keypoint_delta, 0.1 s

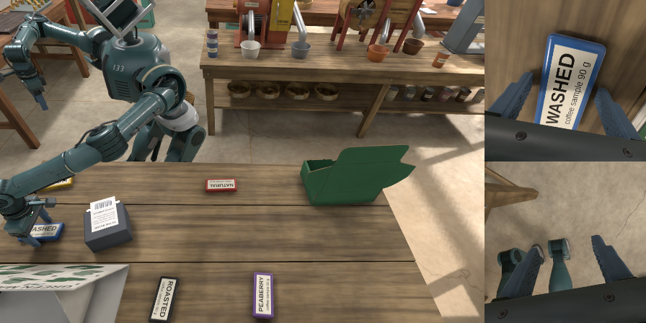R -809 686 930, -6 100 -6, -71 0 70, 64. L -613 812 417, 0 100 1, 8 1 -100, 78. Base. Camera 828, 3 73 68, 100 -5 0

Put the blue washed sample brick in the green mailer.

R500500500 L500502500500500500500500500 B500500500
